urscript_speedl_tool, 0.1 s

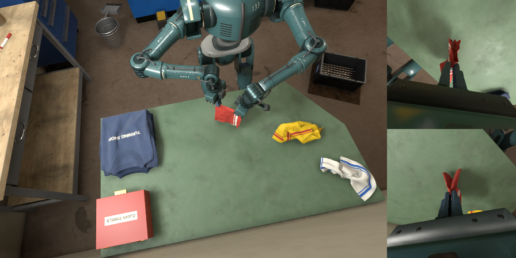R 56 873 498, 17 98 -11, 55 0 83, 4. L 150 872 443, -15 98 10, -55 1 -84, 8. Base. Camera 1843, -7 92 38, 100 8 0

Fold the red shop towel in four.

speedl(in_tool([0.000, 0.000, 0.000, 0.00, 0.00, 0.00]), a=5) # right
rq_move(240) # right
speedl(in_tool([0.000, 0.000, 0.000, 0.00, 0.00, 0.00]), a=5) # left
rq_move(245) # left
set_base([0.000, 0.000, 0.00])
